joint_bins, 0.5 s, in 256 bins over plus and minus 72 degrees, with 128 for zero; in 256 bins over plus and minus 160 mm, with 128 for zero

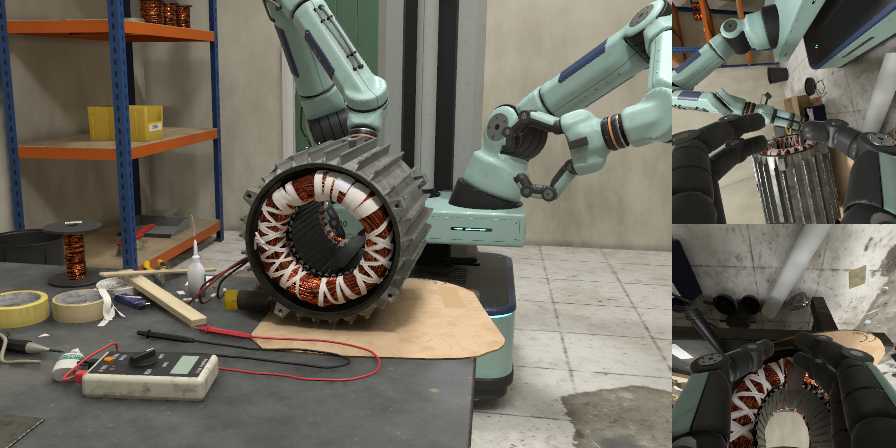R joints -10 27 18 132 -96 43 -1, 526 -86 80, 45 -2 -89, 4 100 0, 26, tips 0 -25 176, 15 24 178, -15 23 178. L joints 43 38 36 91 -14 108 -156, 500 208 219, -34 -88 -34, 15 31 -94, 42, tips 0 33 159, 15 -31 160, -15 -32 160. Torso joints 32. Camera 1899 170 390, -96 -20 -21, -21 98 0

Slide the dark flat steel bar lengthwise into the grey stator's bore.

128 131 127 121 131 128 122 44 128 128 128 128 128 128 128 128 128 128 128 128 128 128 128 128 70 128 128 128 128 128 128 128 128 128 128
